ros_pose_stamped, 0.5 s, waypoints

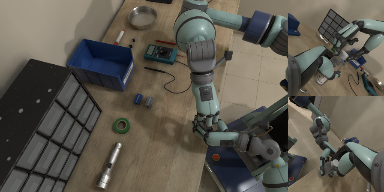R 442 -132 137, 0 0 -100, 32 95 0, 29, tips 15 25 124, 24 69 125, 6 68 125, -10 40 66. L 440 -149 78, -1 -95 -31, -100 1 0, 17, tips 16 -30 123, 24 -61 124, 7 -63 124, -10 -43 56. Camera 671 58 771, -11 -48 -87, -90 42 -12
right_pose: {position: {x: 0.4422, y: -0.1322, z: 0.1374}, orientation: {x: 0.161, y: 0.987, z: 0.001, w: 0.002}}
right_gripper: {position: 0.0288}
right_thumb: {thumb_x: 0.0148, thumb_y: 0.0250, thumb_z: 0.1242}
right_index: {index_x: 0.0238, index_y: 0.0691, index_z: 0.1251}
right_middle: {middle_x: 0.0059, middle_y: 0.0685, middle_z: 0.1253}
right_ring: {ring_x: -0.0100, ring_y: 0.0399, ring_z: 0.0658}
left_pose: {position: {x: 0.4401, y: -0.1493, z: 0.0776}, orientation: {x: 0.570, y: -0.573, z: 0.416, w: 0.418}}
left_gripper: {position: 0.0175}
left_thumb: {thumb_x: 0.0157, thumb_y: -0.0296, thumb_z: 0.1234}
left_index: {index_x: 0.0240, index_y: -0.0613, index_z: 0.1242}
left_middle: {middle_x: 0.0069, middle_y: -0.0629, middle_z: 0.1236}
left_ring: {ring_x: -0.0099, ring_y: -0.0432, ring_z: 0.0559}

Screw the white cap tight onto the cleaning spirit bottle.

right_pose: {position: {x: 0.4424, y: -0.1325, z: 0.1361}, orientation: {x: -0.144, y: 0.990, z: 0.001, w: -0.001}}
right_gripper: {position: 0.0194}
right_thumb: {thumb_x: 0.0150, thumb_y: 0.0299, thumb_z: 0.1243}
right_index: {index_x: 0.0239, index_y: 0.0672, index_z: 0.1253}
right_middle: {middle_x: 0.0067, middle_y: 0.0655, middle_z: 0.1255}
right_ring: {ring_x: -0.0100, ring_y: 0.0399, ring_z: 0.0659}
left_pose: {position: {x: 0.4401, y: -0.1498, z: 0.0746}, orientation: {x: 0.571, y: -0.571, z: 0.414, w: 0.421}}
left_gripper: {position: 0.0026}
left_thumb: {thumb_x: 0.0141, thumb_y: -0.0477, thumb_z: 0.1178}
left_index: {index_x: 0.0229, index_y: -0.0552, index_z: 0.1225}
left_middle: {middle_x: 0.0056, middle_y: -0.0500, middle_z: 0.1170}
left_ring: {ring_x: -0.0099, ring_y: -0.0424, ring_z: 0.0562}
